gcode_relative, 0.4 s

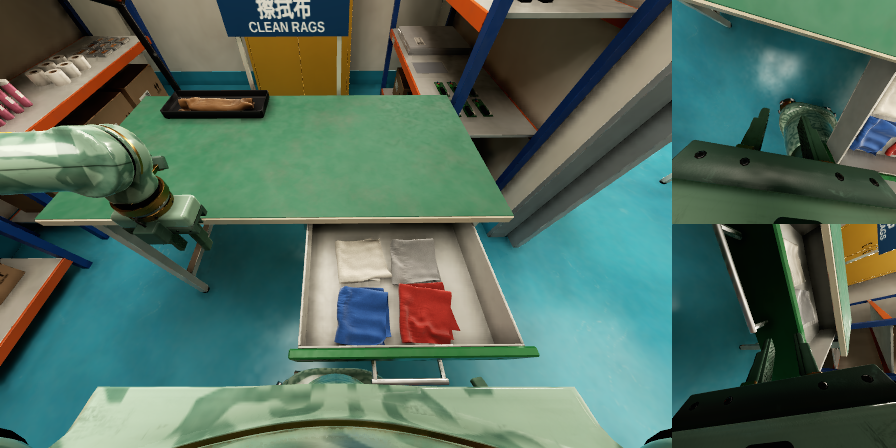R 154 -249 767, 86 20 -47, 48 -3 88, 28. L 394 281 873, 0 0 -100, 2 -100 0, 41. Base. Head 0 56. Camera 180 0 1261, 56 0 -83, 0 -100 0

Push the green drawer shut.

T1 G91 G1 X-7.8 Y51.4 Z-34.1 A3.5 B12.6 C5.6 S28.0
